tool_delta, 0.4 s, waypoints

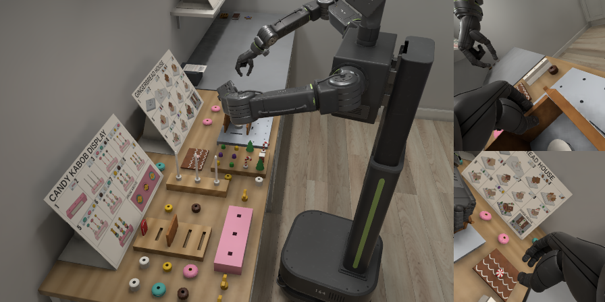R 72 807 1606, 0 100 0, -100 0 7, 17, tips 13 25 104, 20 54 105, 5 54 105, -8 34 56, -18 33 50. L 50 900 1430, 9 99 12, -28 13 -95, 3, tips 13 -34 104, 17 -49 107, 4 -48 106, -8 -34 56, -18 -33 50. Base. Camera 969, -1 62 79, 100 1 0

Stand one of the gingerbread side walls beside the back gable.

R500500500500500500501t500500500m500501499r500500500l500500500 L500500500500500500501t499500500i500499500m500499500r500499500l500500501
